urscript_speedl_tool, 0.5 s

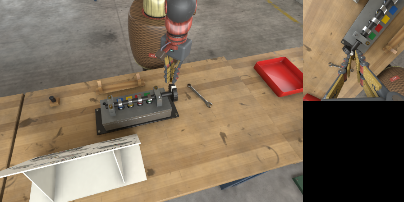R 78 506 473, 1 100 0, -80 1 60, 11. Base. Camera 705, -1 82 58, 100 1 0

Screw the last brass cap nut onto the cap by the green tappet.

speedl(in_tool([0.100, 0.029, 0.055, -0.01, 0.01, -0.70]), a=5)
rq_move(255)
set_base([0.000, 0.000, 0.000])
